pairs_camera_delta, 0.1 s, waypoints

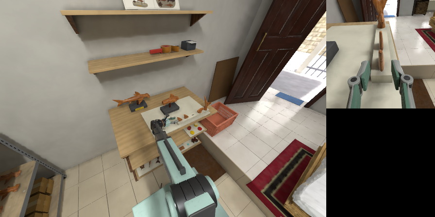R 118 110 1055, 84 -15 51, 50 58 -65, 38. Base. Camera 877, 0 -74 -67

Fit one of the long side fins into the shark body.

position x=+2 y=+0 z=+1 rotation rx=+0.0 ry=+0.1 rz=-0.1 | base forward=+0 left=+0 turn_left=+0.0
